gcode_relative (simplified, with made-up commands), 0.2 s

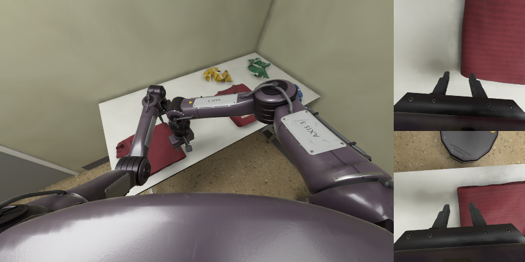R 429 76 882, -1 4 -100, -50 86 4, 43. L 615 185 882, 2 -2 -100, -50 87 -3, 44. Base. Head 0 57. Camera 128 0 1515, 53 0 -84, 0 -100 0

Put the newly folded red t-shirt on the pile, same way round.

T1 G91 G1 X-7.4 Y7.2 Z-14.3 A1.6 B1.5 C-0.6 S46.0
T2 G91 G1 X-7.9 Y6.8 Z-14.7 A3.4 B2.7 C0.1 S43.6
